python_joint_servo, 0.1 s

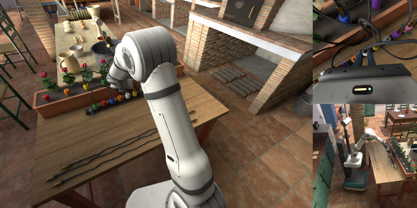R joints -20 31 102 -48 24 73, 690 155 904, 56 -12 -82, -22 -98 -1, 13. Torso joints 413. Base. Camera 3 131 1446, 68 -16 -71, -23 -97 0
arm.servo_j([-0.347, 0.536, 1.773, -0.838, 0.423, 1.274])
arm.gripper.move(0.013)
torso.move(0.413)
base.move(0.000, 0.000, 0.000)

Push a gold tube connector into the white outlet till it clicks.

arm.servo_j([-0.355, 0.540, 1.791, -0.901, 0.420, 1.340])
arm.gripper.move(0.000)
base.move(0.000, 0.000, -0.001)
